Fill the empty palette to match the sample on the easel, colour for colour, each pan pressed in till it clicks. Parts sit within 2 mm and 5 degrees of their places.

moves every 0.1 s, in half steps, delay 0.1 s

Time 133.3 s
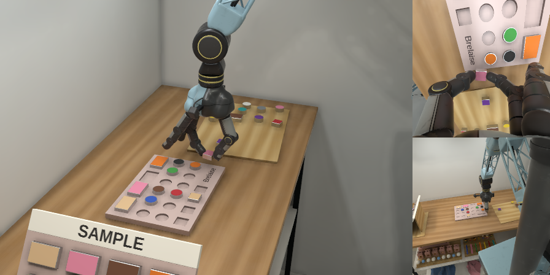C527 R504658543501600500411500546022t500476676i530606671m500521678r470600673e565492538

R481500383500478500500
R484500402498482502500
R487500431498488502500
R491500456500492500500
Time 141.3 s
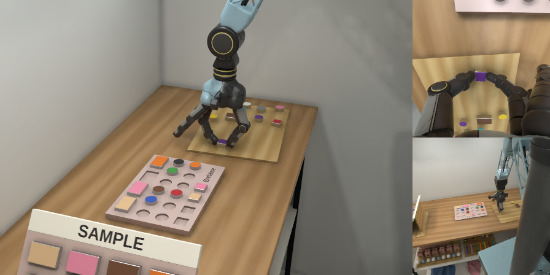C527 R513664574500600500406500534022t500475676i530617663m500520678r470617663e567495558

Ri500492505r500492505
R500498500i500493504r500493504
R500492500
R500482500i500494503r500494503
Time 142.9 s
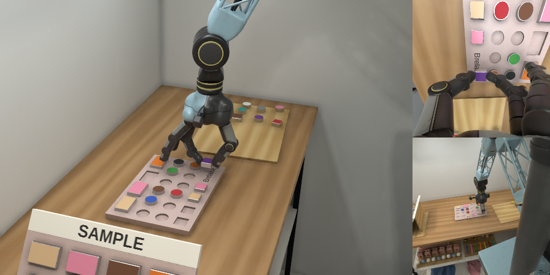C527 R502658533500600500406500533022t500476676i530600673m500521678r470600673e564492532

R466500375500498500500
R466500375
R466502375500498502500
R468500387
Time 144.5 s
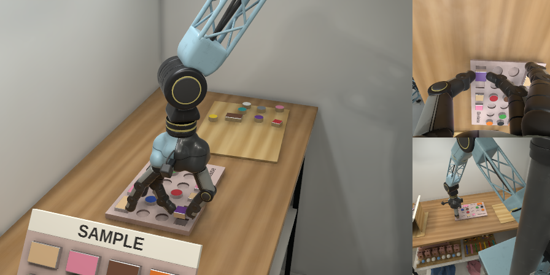C527 R489659485500600500405500531022t500476676i530600673m500521678r470600673e559500503

R500520500t500504499m500494498
R500512502t500501500m500498500
Rt500499500m500501500
hold
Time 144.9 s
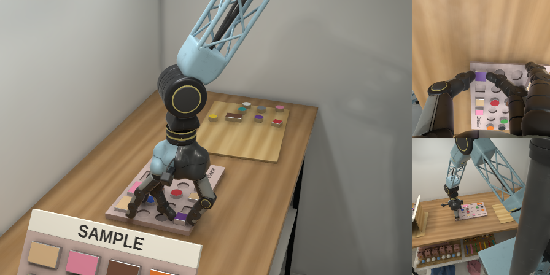C527 R489663484500600500405500531022t500475676i530600673m500521678r470600673e557503502

Rt500499500m500502500
R500500500m500502500
Rt500497499m500504500
Rm500505500
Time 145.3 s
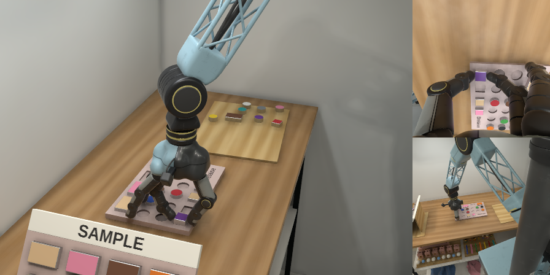C527 R489663484500600500405500531025t500474676i530600673m500522678r470600673e557503502

Rt500498500
Rm500502500
Rt500501500
Rt500501500m500499500
R500498500
R500492500
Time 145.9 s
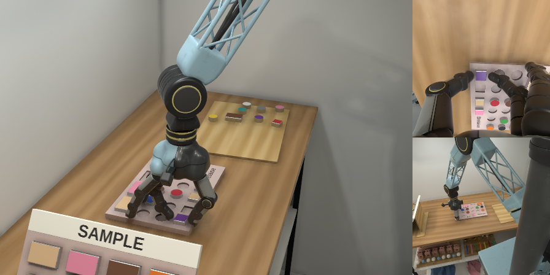C527 R489663484500600500405500531031t500472676i530600673m500526678r470600673e557503502

R502484498500500498500i500507496m500501500r500507496
R515478496497500493500i500514491r500514492
R528480492496500489500t500499500i500516490r500519488
R529496495496500489500i500513491r500516489
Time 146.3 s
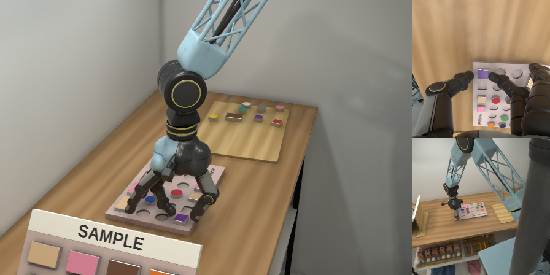C527 R491660484502600499405503531031t500472676i530609668m500526678r470610668e559501503

R521516495497500491500i500510493r500510492
R511524498i500508494r500506495
R502522498i500506495m500500501
R504520499m500501502
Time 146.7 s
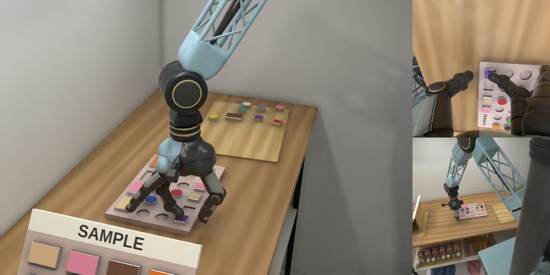C527 R494661483506600498405507531031t500471676i530622659m500525676r470623658e558501504

Rm500502503
hold
Rm500504504
R506514499t500499500m500505504r500500499
R506502499
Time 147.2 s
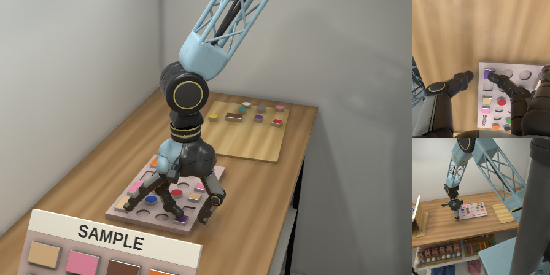C527 R494661483505600498405506531030t500471676i530624657m500524676r470624657e558501504

R506490499m500506504r500501499
R507486505502500502500m500506504
R507484517502498511500m500503502
R518484548502492511500m500499499
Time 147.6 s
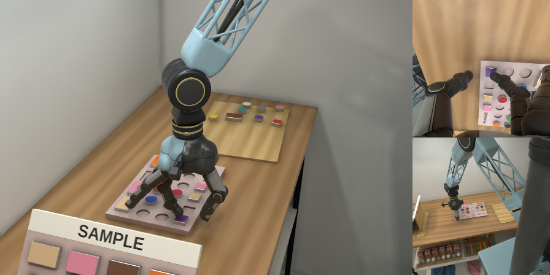C527 R495659484504600499405505531037t500470676i530624657m500531680r470625656e560500504

R531486582503486507500m500497497
R540492612502482502500m500497498
R544494623500480500500
R547496630500480500500
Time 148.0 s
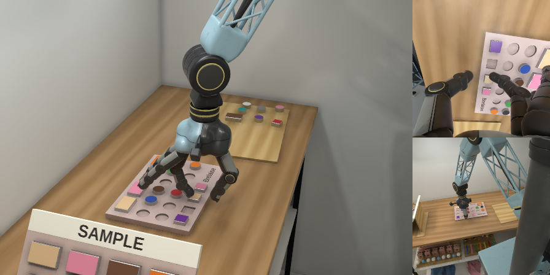C527 R501657501500600500402500521034t500470676i530624657m500528678r470625657e564493511

R549496630500480500500
R549496630500480498500
R547498630500480498500
R547500630500480498500
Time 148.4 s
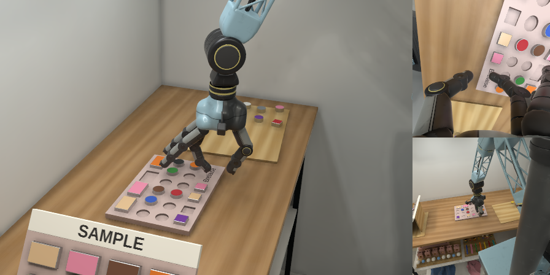C527 R511656528500600500400500506034t500470676i530624657m500528678r470625657e569488529

R547498632500480500500
R547500632500480500500
R547502630500478500500
R549502630500480498500
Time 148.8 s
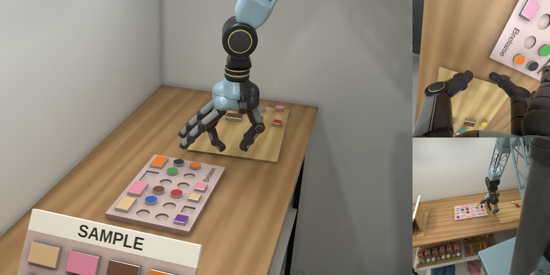C527 R520656555499600500400499491034t500470676i530624657m500528678r470625657e574485548

R547502630500480498500
R547504630500480500500
R547506630500480500500e545508593
R547504630500480500500e550512591
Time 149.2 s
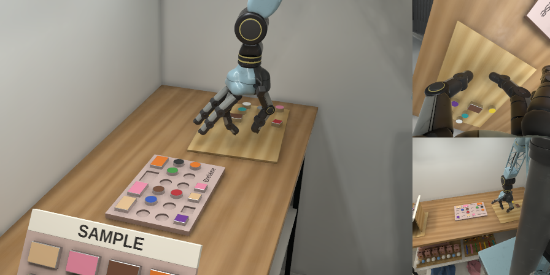C527 R530657581500600500403500476034t500470676i530624657m500528678r470625657e582486567

R548506628500480500500e549514585
R544506615502482500500e544514574
R536504599502484500500e540514561
R527504571500488500500
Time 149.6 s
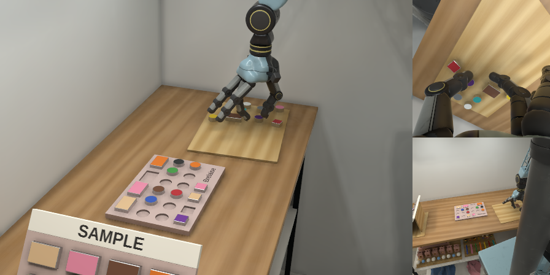C527 R539658606500600500407500463034t500470676i530624657m500528678r470625657e592488585

R518504548500492500500
R506500523
R503500507
hold
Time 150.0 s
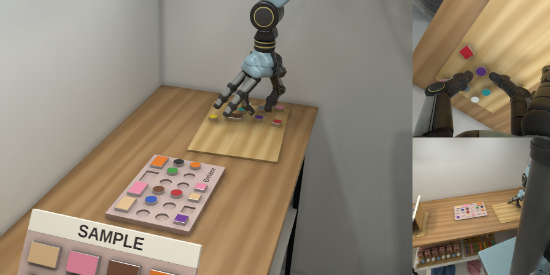C527 R542658615500600500409499458034t500470676i530624657m500528678r470625657e597490593

hold
R500506500
R500512500
R500522500
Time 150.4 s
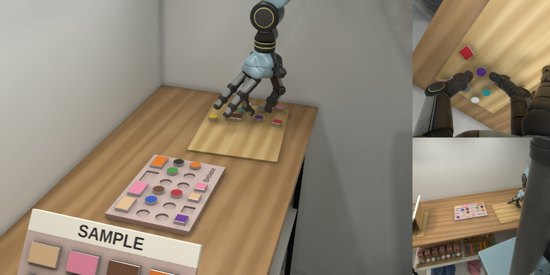C527 R542659615500600500409500458034t500470676i530624657m500528678r470625657e597490592

R500528498
R502528498
R500518500
R500508500
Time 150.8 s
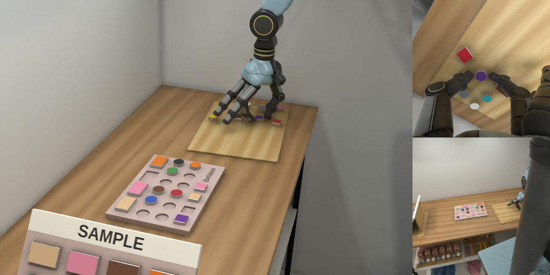C527 R543664615500600500409500458034t500470676i530624657m500528678r470625657e594494594

Rt500501500m500498500
Rt500504500m500495500
hold
Rt500504500m500495500
Rt500505500m500495500
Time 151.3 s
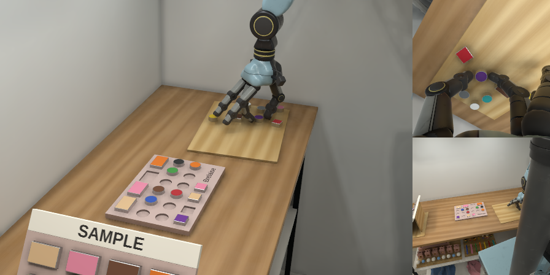C527 R543664615500600500409500458030t500471676i530624657m500525678r470625657e594494594

R500504500500500500500m500495500
Rt500505500m500495500
Rt500501500m500497499r500499501
Rt500504498i500495504m500493497r500495504
Ri500493506m500492497r500493506
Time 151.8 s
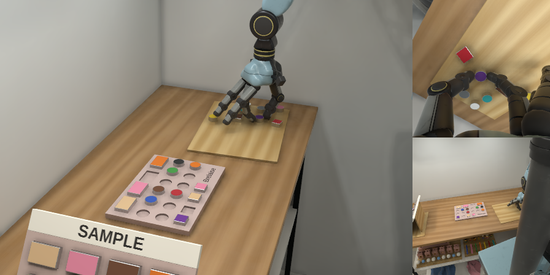C527 R543664615500600500409500458025t500474676i530624657m500522678r470624657e594494594

Rt500505498i500492506m500492497r500493506
Rt500505499i500492506m500492498r500492506
Ri500492506r500492506
Ri500492505r500492506
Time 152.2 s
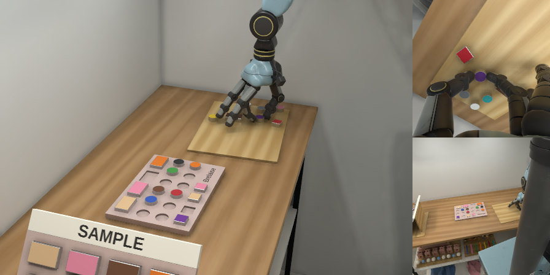C527 R543664615500600500409500459024t500474675i530615664m500521678r470615665e593494594

Ri500492505r500492505
Ri500492505r500494504
R500500498
R500494498i500494503r500496502
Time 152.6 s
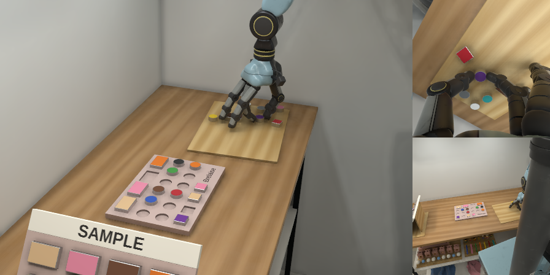C527 R543664615500600500409500459023t500474676i530605671m500521678r470607670e593494594

R500484500
R498474498
R495472493i500499501r500497501
R489476482
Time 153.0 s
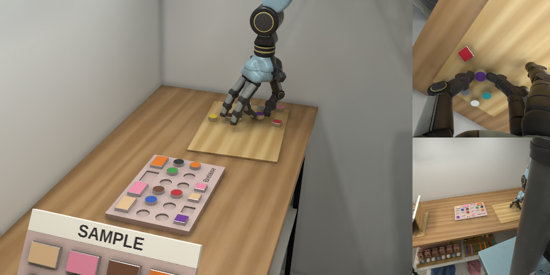C527 R542661615500600500409500458023t500474676i530600673m500521678r470603672e595492593

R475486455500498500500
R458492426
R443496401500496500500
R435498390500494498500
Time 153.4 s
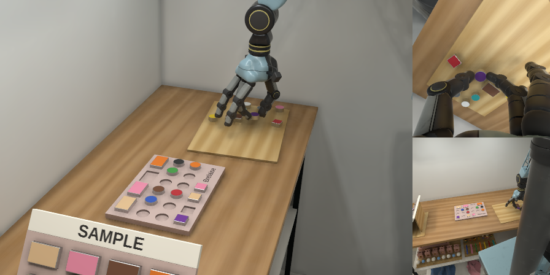C527 R536658604500600500409500458023t500474676i530600674m500521678r470600673e593489587

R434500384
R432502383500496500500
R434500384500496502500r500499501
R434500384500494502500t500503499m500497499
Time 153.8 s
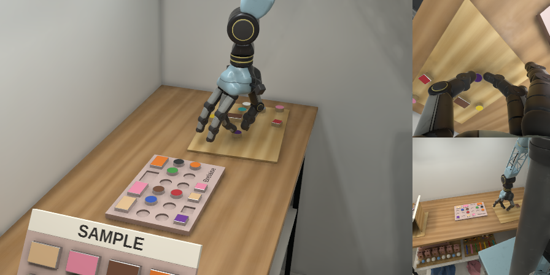C527 R523658580500600501411500454013t500478675i530600674m500514676r470600673e582489573

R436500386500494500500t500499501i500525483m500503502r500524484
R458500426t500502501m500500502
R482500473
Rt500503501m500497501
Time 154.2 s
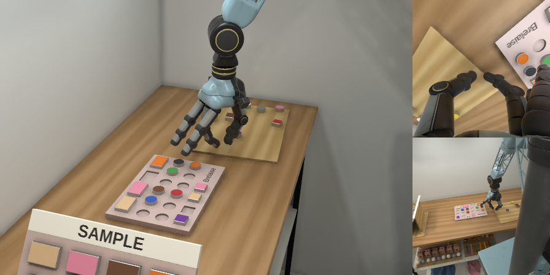C527 R512658561500600501412501452013t500479675i530622660m500515678r470621660e573491561

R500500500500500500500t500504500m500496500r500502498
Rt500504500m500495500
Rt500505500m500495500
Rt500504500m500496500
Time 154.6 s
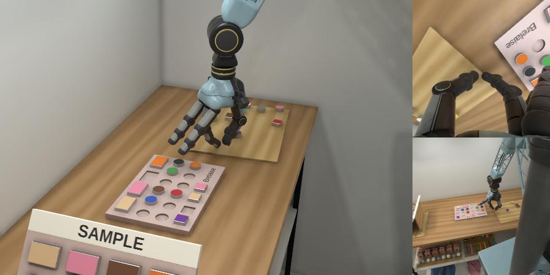C527 R512658561500600501412501452004t500483676i530625657m500510678r470623659e572491560

R503500507t500499500m500506500r500503497
R508500515t500494500m500511500
R516500535t500490500m500514500
R528500563t500488500m500513500
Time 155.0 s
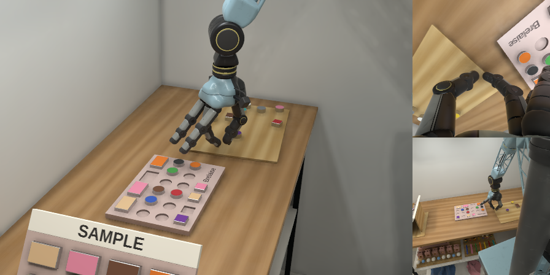C527 R513658564500600501412501452010t500482676i530625657m500515678r470622659e573491561

R538498587498498500500t500490500m500510500
R544498599r500504496
R541500592498498502500
R530500566
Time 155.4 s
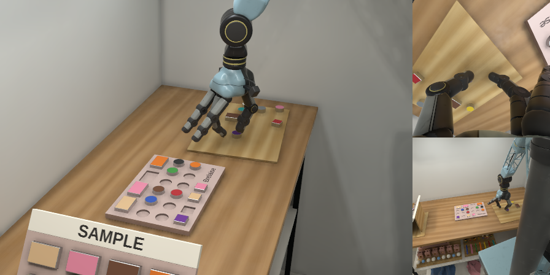C527 R521658581500600500413500451032t500471676i530625657m500527678r470622659e579490571

R518500539
R508500515
R501500504
hold
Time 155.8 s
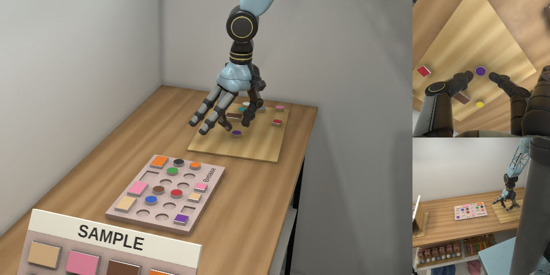C527 R524658588500600500413500450033t500471676i530625657m500527678r470622659e583490578

hold
R502506500
R502512500
R502522500
R502528500
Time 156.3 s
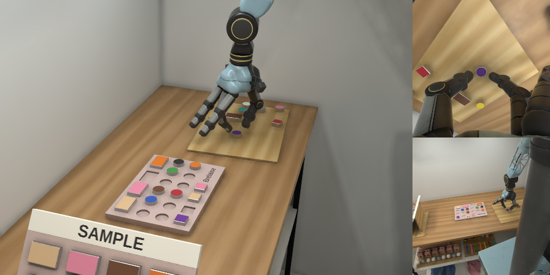C527 R524660589500600500413500451033t500471676i530625657m500527678r470622659e582491578

R502528500
R500518500
R500508500
hold
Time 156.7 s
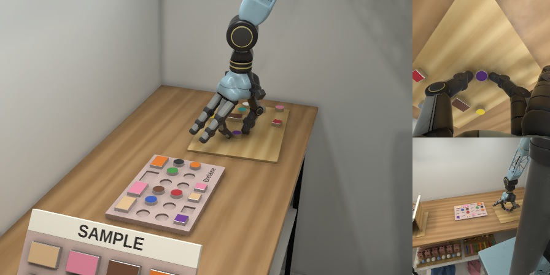C527 R524664589500600500413500451033t500471676i530625657m500527678r470622659e579494579

hold
Rt500503500m500497500r500502498
Rt500504500m500495500
hold
Rt500504500m500495500r500503497
Rt500504500m500495500
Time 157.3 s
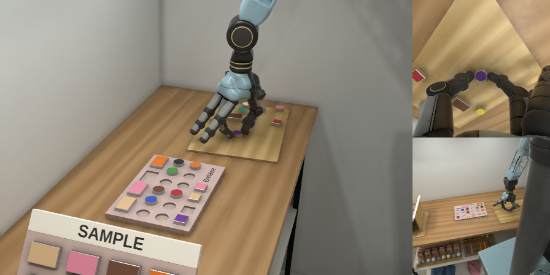C527 R524664589500600500413500451027t500473676i530625657m500523678r470621660e579494579

Rt500499500m500499500
Rt500502499i500499501m500496498r500503497
Rt500504498i500495505m500493497r500499501
Ri500491507r500496503
Rt500505499i500491507r500494504
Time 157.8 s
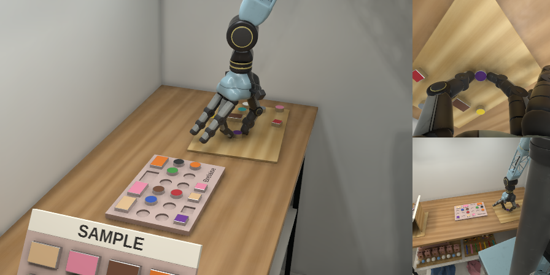C527 R524664589500600500413500451024t500474675i530624658m500521677r470620662e579494579

Ri500492506r500494504
R500502500500500500500i500492506r500492505
Ri500492505r500492505
R498500500i500492505r500492505
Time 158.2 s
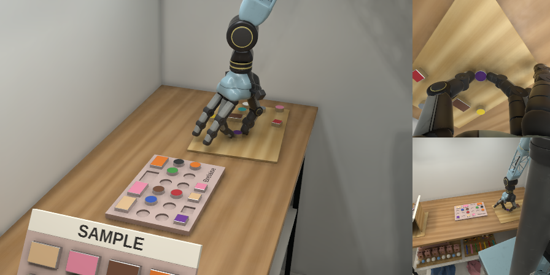C527 R524664589500600500413500451024t500474675i530613666m500521677r470612667e579494578

R498494500r500492505
R500486500i500494503r500493504
R502476500
R499474496i500495502
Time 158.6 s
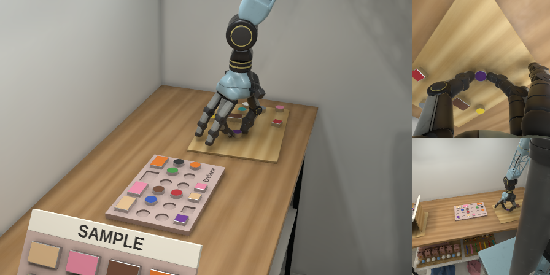C527 R524663589500600500413500451024t500474676i530605671m500521677r470603673e580493578

R494476489
R485484469
R471490444
R457496418500498500500
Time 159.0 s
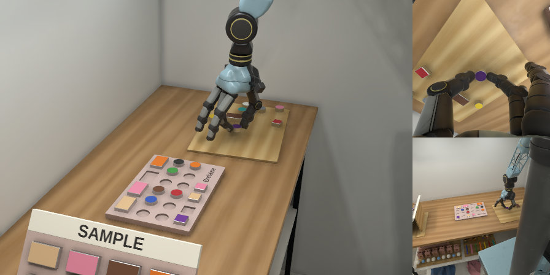C527 R523659586500600500413500451024t500474676i530600674m500521677r470600674e582491576

R446500398
R441500389500498500500
R440500387500498500500
R442500385500496500500
